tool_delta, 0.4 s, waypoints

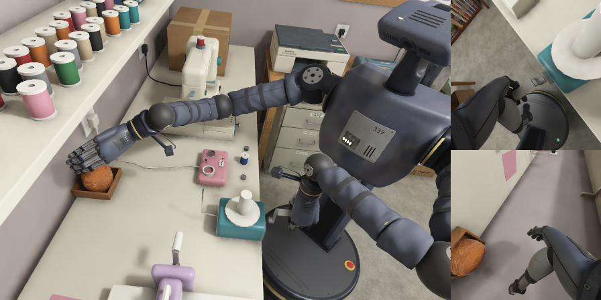R -316 550 543, -82 50 27, -31 0 -95, 96, tips 15 -18 120, 21 112 121, 4 112 122, -13 113 118, -28 110 98. L 268 694 480, 3 87 50, 5 -50 86, 0, tips 18 -37 106, 19 -57 107, 7 -44 74, -10 -40 66, -21 -39 60. Camera 1506, 6 68 73, 100 -9 0

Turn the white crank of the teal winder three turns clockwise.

R500500500500500500500t501500500i500499500m500500500r500500500l500500500 L510500499500500500500t500500500i500500500m500500500r500500501l501500500
